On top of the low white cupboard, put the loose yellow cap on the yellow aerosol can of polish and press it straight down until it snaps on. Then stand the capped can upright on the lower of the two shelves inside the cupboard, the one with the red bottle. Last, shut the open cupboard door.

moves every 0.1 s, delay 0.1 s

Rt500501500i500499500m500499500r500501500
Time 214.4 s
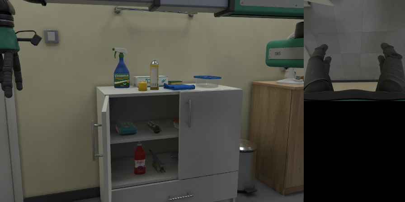C510 R409522412500600500531500405126t518426647i518574647m482574647r482426647e433461417

R500500504500502500500t500509500i500491500m500491500r500509500
R498500509500506501500t500512500i500488500m500488500r500512500
R495500517499512502500t500511500i500489500m500489500r500511500
R493500527499519503500t500508499i500490499m500490499r500510499
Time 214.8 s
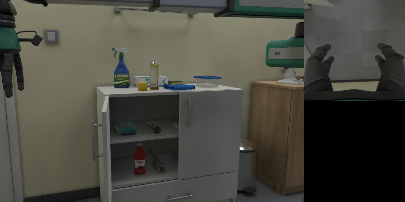C510 R407522418498600499518500402107t518439647i518561647m482561647r482439647e433461421

R492500537499525504500t500506500i500489500m500489500r500511500
R493500545499529504500t500505500i500489500m500489500r500511500
R494499549499531504500t500506500i500490500m500490500r500510500
R494499551499532505500t500507500i500496500m500496500r500504500
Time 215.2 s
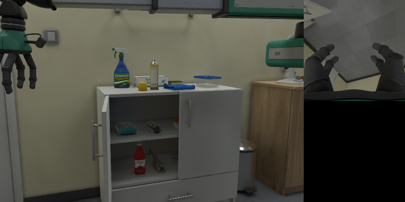C510 R404522435492600500479498402089t518445647i518550647m482550647r482450647e434461438

R493499549498532506500t500508500i500496500m500496500r500504500
R494498550498532506500t500500501i500494500m500494500r500506500
R498499551498532505500t500512500i500475497m500475497r500525497
R500499552498532505500t500503500i500499500m500499500r500501500
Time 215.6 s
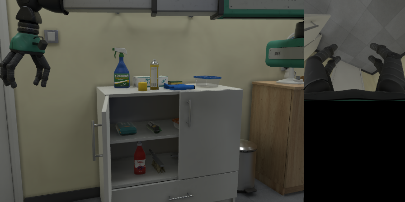C510 R402521460484599503431491428065t518455647i518535646m482535646r482465646e436461456

R500498552498532506500t500507499i500496500m500496500r500504500
R501498553498532506500t500497500i500512501m500512501r500488501
R503497553498531506500t500498500
R505497553498531506500i500507500m500507500r500493500
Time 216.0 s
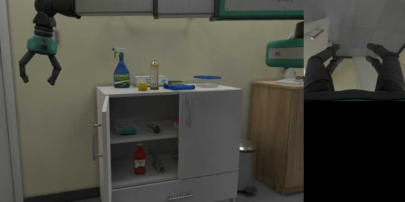C510 R402521481478597508409483464072t518455647i518543647m482543647r482457647e440461474

R508498552497532506500
R508498552497531507500
R510497554498531507500
R512497554498531507500
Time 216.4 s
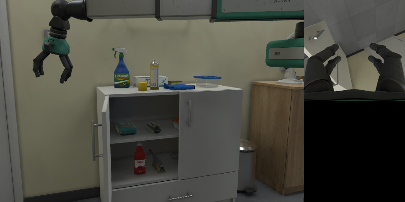C510 R406519505474595515405472511076t518454647i518546647m482546647r482454647e446461492

R512496554498531508500
R514497553498531508500
R516497554498531508500
R515496553498530509500
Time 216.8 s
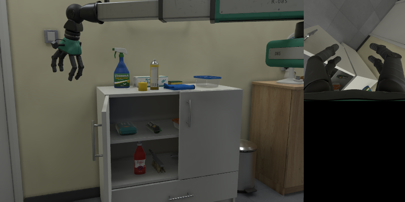C510 R412518529472593524424463554076t518454647i518546647m482546647r482454647e453461508

R515496552498530509500
R515496553498530509500
R517496555499530509500
R517496554499529510500
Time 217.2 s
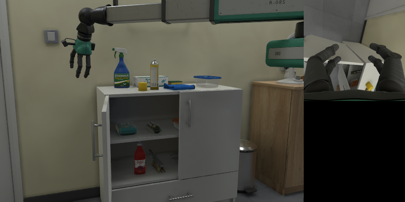C510 R419516554473590534462457582076t518454647i518546647m482546647r482454647e459461524

R520496552499529510500
R522494553500529510500
R523494553500529511500
R525495552500529511500
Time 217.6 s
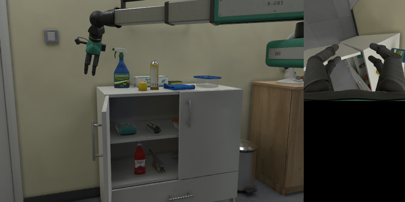C510 R428514578476586544508456590076t518454647i518546647m482546647r482454647e466461540

R527496550500529511500
R529495550501529512500
R530493551502528512500
R532493549502528512500
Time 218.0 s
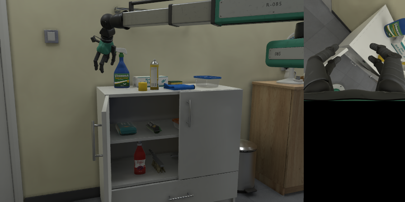C510 R441511601482582554553462576076t518454647i518546647m482546647r482454647e473461555

R535494547502528512500
R534494546502527513500
R536493545503527513500
R539493545504528513500
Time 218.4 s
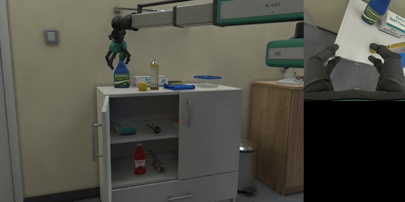C510 R457509622491578562585474545076t518454647i518546647m482546647r482454647e483461569

R541493543504527513500
R541494541504526513500
R541493537505525512500
R538493532505522510500
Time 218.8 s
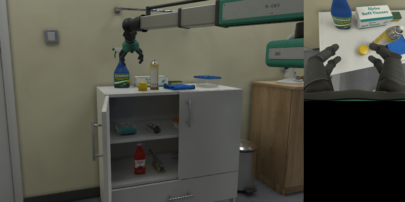C510 R476506640502573568599491506076t518454647i518546647m482546647r482454647e493461582

R527495524504516508500
R519496515503511505500
R509499507501506503500
R503500502500502501500
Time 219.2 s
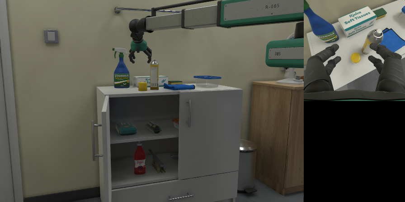C510 R485504648508571570599500488076t518454647i518546647m482546647r482454647e498461587

hold
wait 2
R500501500
R500506500e500506500
R500513500e500513499
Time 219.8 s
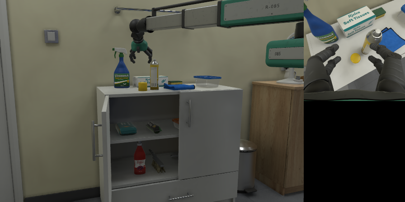C510 R485505648509571570599500487076t518454647i518546647m482546647r482454647e498462588

R499519500e500519500
R499523500e500521501
R500528500e500522503
R500528500e500522503
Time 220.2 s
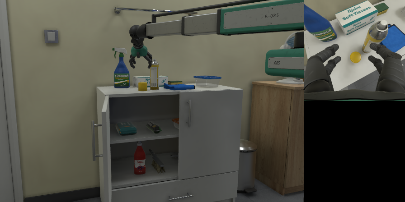C510 R485515648509572569599500487076t518454647i518546647m482546647r482454647e498471588

R500526500e500521501
R500524500e500521500
R500525500e500521500
R500525500e500521500
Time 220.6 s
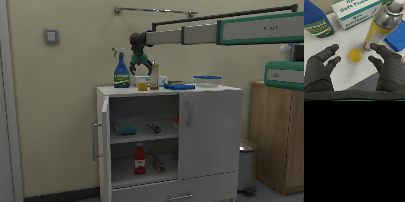C510 R485525648509572569599500487076t518454647i518546647m482546647r482454647e498481588

R500525500e500521500
R500525500e500521500
R500525500e500521500
R500524500e500521500
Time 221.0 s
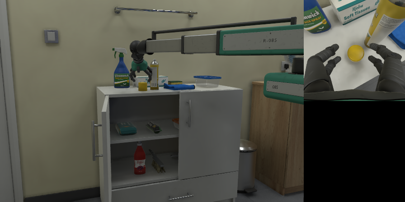C510 R485535648509572569599500487076t518454647i518546647m482546647r482454647e498491588

R500524500e500521500
R500522500e500521498
R500516500e500519497
R500509499e500511498
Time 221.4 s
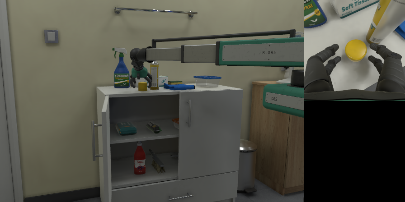C510 R485544648509571570599500487076t518454647i518546647m482546647r482454647e498500588

hold
hold
R501500502t500503500i500497500m500497500r500503500
R502500504t500511500i500488500m500488500r500512500
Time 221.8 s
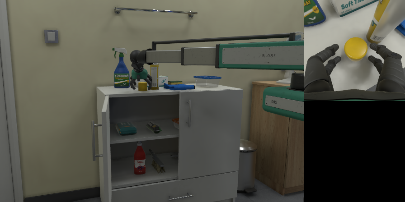C510 R485545648509571570599500487075t518454647i518546647m482546647r482454647e498501588

R502500504t500511500
R503501504500501500500t500512500i500488500m500488500r500512500
Rt500502500i500498500m500498500r500502500
Rt500506499i500492499m500492499r500508499
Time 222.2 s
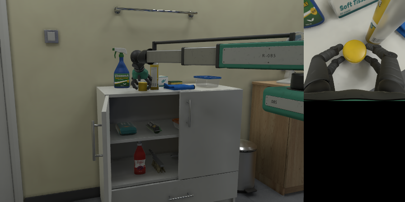C510 R486545650509571570599500487051t518467647i518534647m482533647r482467647e498501589

Rt500501500i500495500m500495500r500505500
R500500500t500506499i500493499m500493499r500507499
Rt500510498i500488497m500488497r500512497
Rt500513496i500483495m500483495r500518495
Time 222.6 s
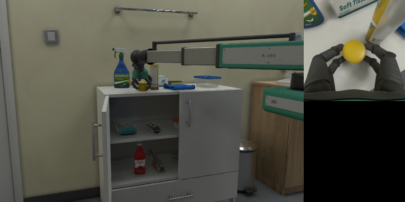C510 R486545649509571570599500487047t518469647i518531647m482531647r482469647e498501589

Rt500512497
Ri500484496m500484496r500516496
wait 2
R500499500
R500495500e500496500
R500490500e500489500
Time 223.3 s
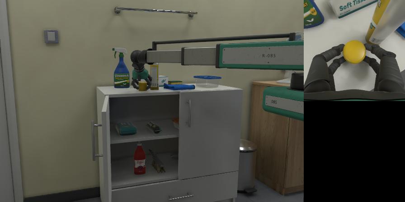C510 R486544649509571570599500487043t518471646i518530646m482530646r482470646e498500589

R500484500e500484500
R500479500e500481499
R500475500e500478498
R500471500e500478497
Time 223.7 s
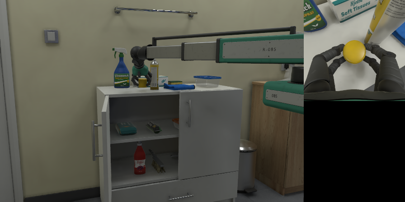C510 R486537650509571570599500487043t518471646i518530646m482530646r482470646e498492589

R500472500e500478497
R500475500e500479499
R500475500e500479500
R500475500e500479499
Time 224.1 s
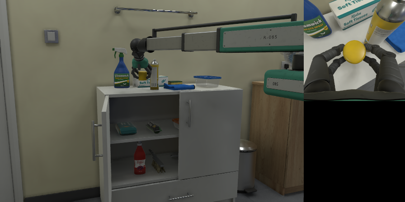C510 R486526650510570571599500487043t518471646i518530646m482530646r482470646e498482588

R500476500e500479500
R500475500e500479499
R500475500e500479499
R500476500e500479500
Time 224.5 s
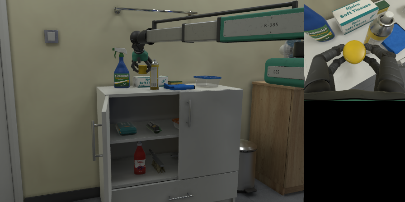C510 R486516650510570571599500487043t518471646i518530646m482530646r482470646e498472588

R500475500e500479499
R500475500e500479499
R500476500e500479499
R500475500e500479499
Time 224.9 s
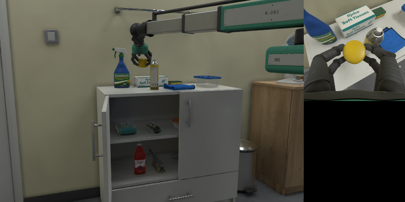C510 R486506650510570571599500487043t518471646i518530646m482530646r482470646e498462589

R500475500e500479499
R500476500e500479500
R500479500e500479501
R500484500e500482502
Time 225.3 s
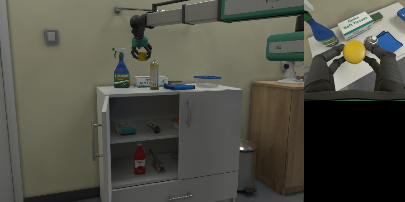C510 R486496650510570571599500487043t518471646i518530646m482530646r482470646e498452589

R500491500e500490501
hold
hold
hold
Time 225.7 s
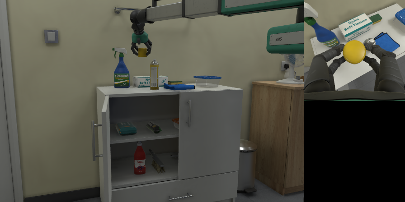C510 R486493649509571570599500487043t518471646i518530646m482530646r482470646e498449589

hold
R501500503500498500500
R504500505500496500500
R508500509500493500500
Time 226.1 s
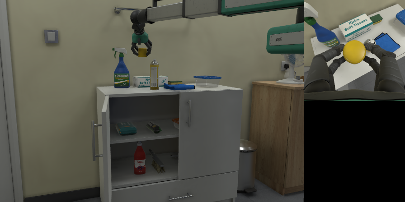C510 R487493651507571570599500490043t518471646i518530646m482530646r482470646e500449590

R510500512500490500500
R511498516501487500500
R514500515500486500500
R515500514500485500500
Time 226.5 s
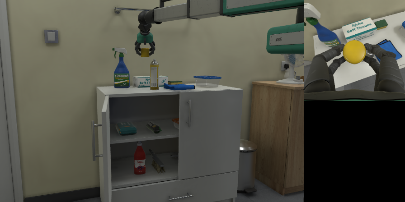C510 R492493657495571570600500508043t518471646i518530646m482530646r482470646e511449595

R516500512500485500500
R515500509500485500500
R516500507500485500500
R516500505500485500500
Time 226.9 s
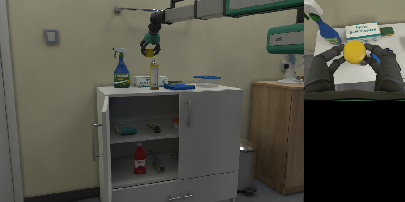C510 R499493661477571567594500533043t518471646i518530646m482530646r482470646e526449600

R514499502500485501500
R514499501500487501500
R513500500500489500500
R509500500500492500500
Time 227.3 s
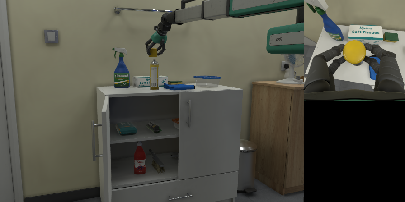C510 R504493662464571561586500550043t518471646i518530646m482530646r482470646e539449603

R506500500500495500500
R502500499500497500500
hold
hold
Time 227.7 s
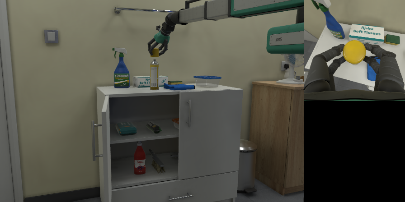C510 R505493661462570560584500554043t518471646i518530646m482530646r482470646e542449603

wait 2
R500505500e500505500
R500513500e500513500
R500521500e499519501
R500523500e499522501
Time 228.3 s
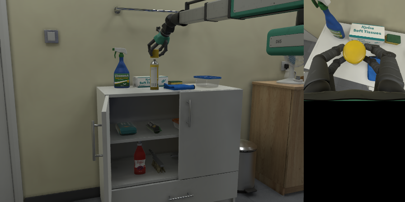C510 R505497661462571560585500553044t518471646i518530646m482530646r482470646e542454603

R500520500e500521500
R500513500e500514500
hold
hold
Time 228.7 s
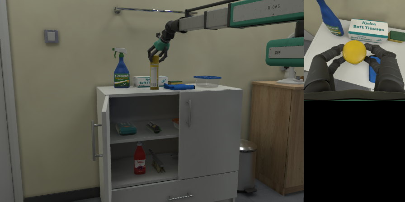C510 R505504661462570560585500553045t519470646i518531646m482531646r482470646e542461603

hold
hold
Rt500512497i500481495m500482495r500518495
Rt500520494i500470490m500471490r500529490
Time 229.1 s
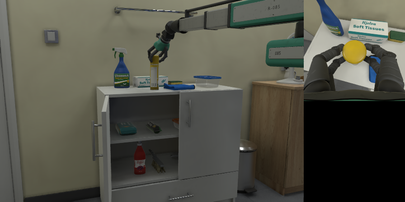C510 R505504661462570560585500553045t519470646i518531646m482531646r482470646e542460603

Rt500524492i500464486m500465486r500535487
Rm500465486
hold
R499500501
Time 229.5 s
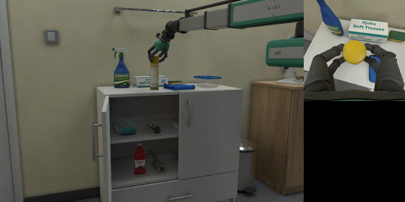C510 R505504661462571560585500553044t519471646i518531646m482530646r482470646e542460603

R500502500499500499500
R500504500498500499500
R499504501498500499500
R500505501498500498500
R500507500497500498500
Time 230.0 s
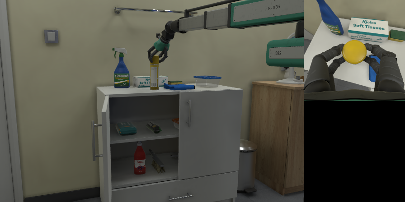C510 R505504661463572559585500553044t519471646i518530646m482530645r482470646e541460604

R500507501497500498500
R500508501497500498500
R500508501497500498500
R500508501497500498500
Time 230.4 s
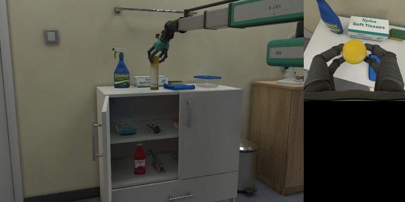C510 R505505661464574557585500553043t520471646i518530645m482529645r482470645e540460606

R499508502497500498500
R499508502
hold
hold
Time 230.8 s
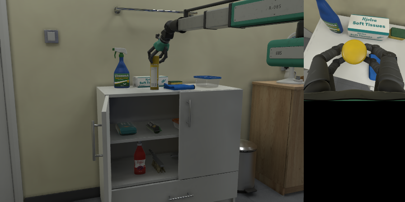C510 R505505661464575556585500553043t520471646i518530645m482529645r482470645e540460606

hold
R499503501
R499498502e500492501
R499493502e500489501
R499492502e500491501
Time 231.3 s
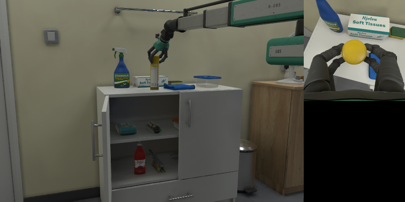C510 R505505661465576555585500553043t520471646i518530646m482529645r482470646e540458606

hold
hold
hold
hold
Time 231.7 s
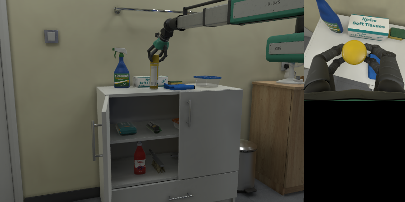C510 R505503662465576555585500553043t519471646i518530646m482529645r482470646e540457606

hold
hold
R500502499
R500505499e500505499
R501507500e500507500
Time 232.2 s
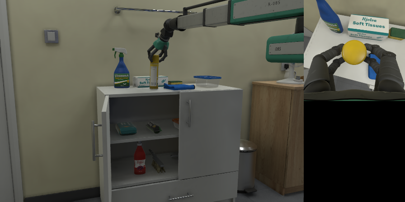C510 R505505662465576555585500553043t519471646i518530646m482529645r482470646e540458606

R501504500
hold
hold
hold
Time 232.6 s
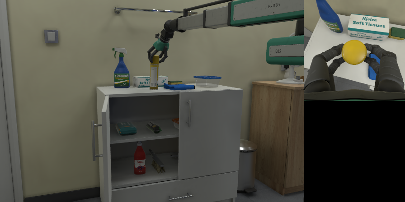C510 R505505661465575556585500553043t520471646i518530646m482529645r482470646e540459606

Rt499519494i500472491m500473491r500528491
Rt500507498i500489498m500489498r500511498
Rt500499500i500501500m500501500r500499500
Rt500498500i500502500m500502500r500498500
Rt500497500i500503500m500503500r500497500
Rt500497500i500503500m500503500r500497500
Rt499488500i500511500m500512500r500489500
